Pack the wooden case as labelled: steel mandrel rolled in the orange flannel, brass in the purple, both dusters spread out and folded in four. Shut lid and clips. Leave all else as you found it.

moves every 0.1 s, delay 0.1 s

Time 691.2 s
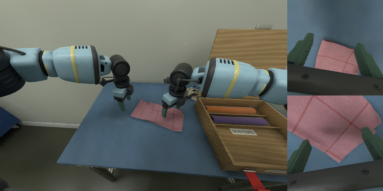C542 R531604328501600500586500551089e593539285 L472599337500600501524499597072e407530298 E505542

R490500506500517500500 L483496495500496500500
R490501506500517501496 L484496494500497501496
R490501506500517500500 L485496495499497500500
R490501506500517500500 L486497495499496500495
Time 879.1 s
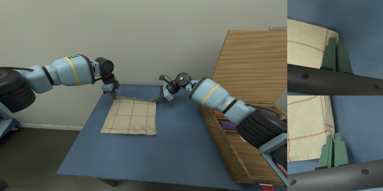C542 R509610356429570505508500600002e585571286 L451609361505600499508500600002e403545299 E505542

R501500505 L500501505
R501499503
hold
hold
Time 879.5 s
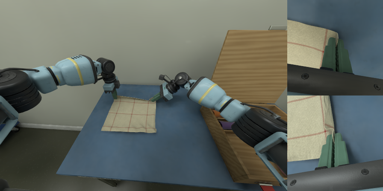C542 R509611358429570506508500600002e582571287 L452610363505600500508500600002e406546300 E505542

hold
R501497501 L499497501
R501495502 L499494502
R501491502 L500491502
R501489502 L500489502
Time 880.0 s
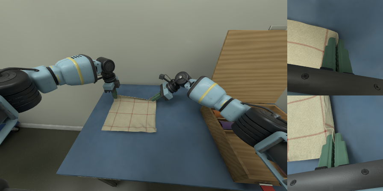C542 R509610359429570506508500600002e582570287 L452609364505600500508500600002e406546300 E505542

R501487502 L499487502
R500487502 L499486502
R501486501501500500500 L500486501501500500500
R501486501 L500486501502500500500
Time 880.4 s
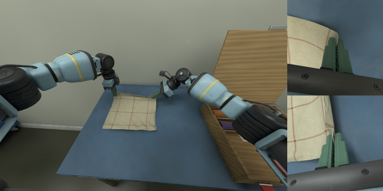C542 R509605360429570506508500600002e582568288 L451604364505600500508500600002e407544300 E505542

R501487500502500499500 L500487501
R500488500 L499488501501500500500
R501491501501500500500 L499490500501500500500
R501493500501500500500 L499493500501500500500
